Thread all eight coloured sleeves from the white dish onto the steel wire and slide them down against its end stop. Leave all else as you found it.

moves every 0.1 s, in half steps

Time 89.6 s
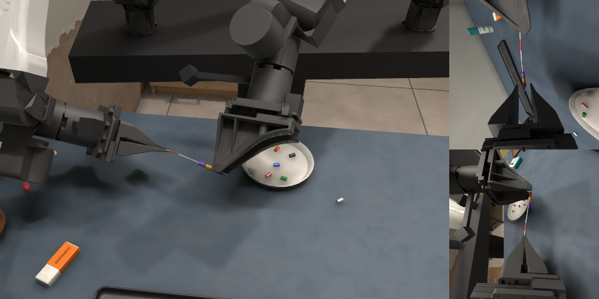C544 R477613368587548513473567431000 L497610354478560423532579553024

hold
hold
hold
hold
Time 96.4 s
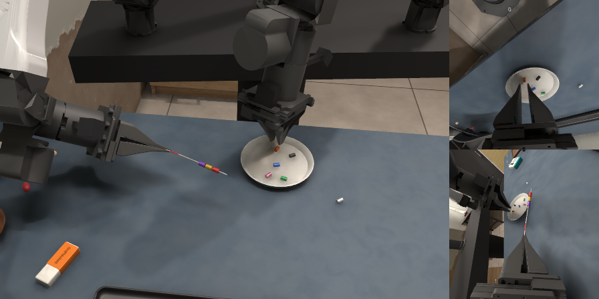C544 R477613368587548513473567431000 L520624385482596477581501441013

hold
hold
hold
hold
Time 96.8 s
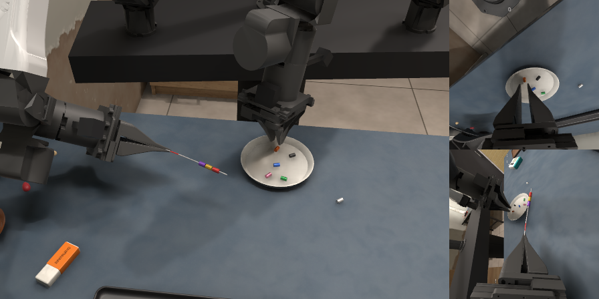C544 R477613368587548513473567431000 L520624385482596477581501441013

hold
hold
hold
hold
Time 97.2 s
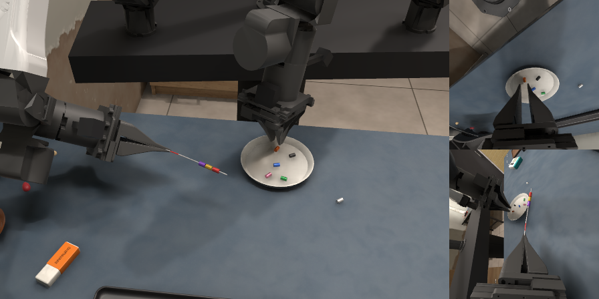C544 R477613368587548513473567431000 L520624385482596477581501441013

hold
hold
hold
hold
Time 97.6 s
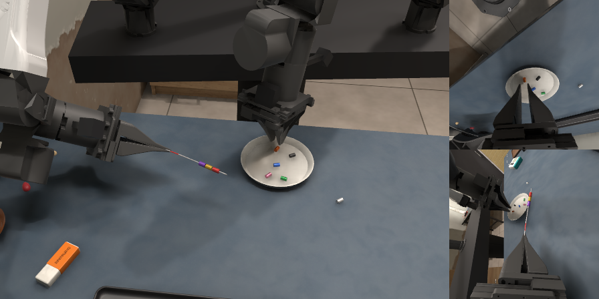C544 R477613368587548513473567431000 L520624385482596477581501441013

hold
hold
hold
hold
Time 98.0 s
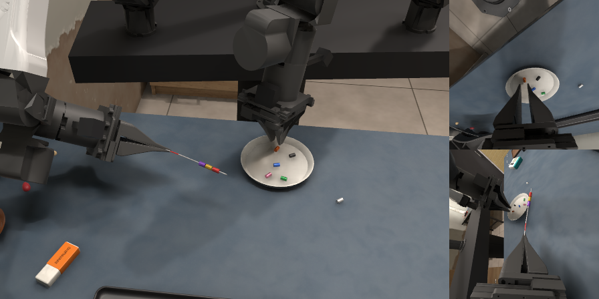C544 R477613368587548513473567431000 L520624385482596477581501441013

L509532521509504493500
L506536513508502494500
L500540503503500495500
L495542494500498497500
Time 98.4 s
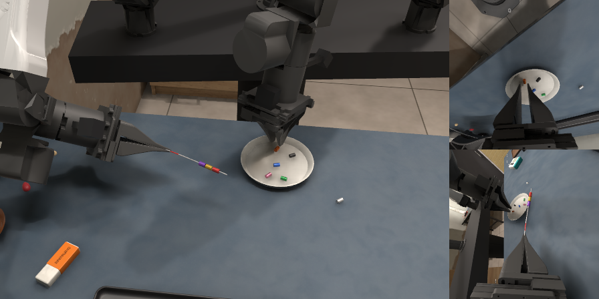C544 R477613368587548513473567431000 L520626385483596477581500441013

L491538482494496499500
L487530474491494502500
L486522473
L488518476
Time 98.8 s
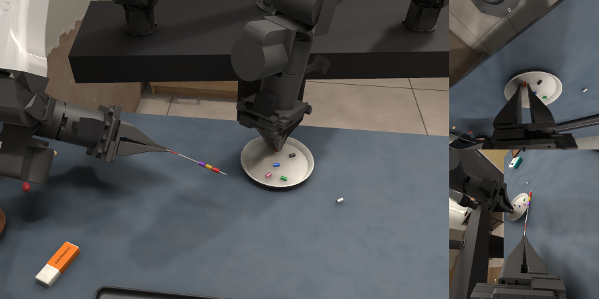C544 R477613368587548513473567431000 L519628384483596476581500442013

hold
hold
L493516485494496499500
hold
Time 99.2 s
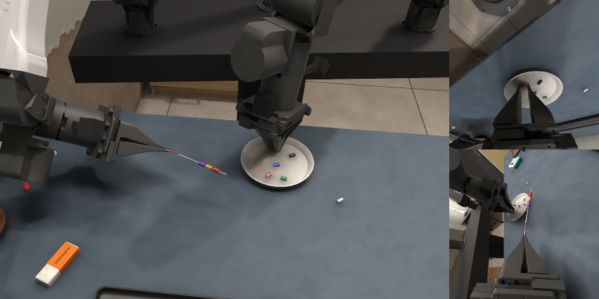C544 R477613368587548513473567431000 L519628383483596476581500442013

hold
hold
hold
hold
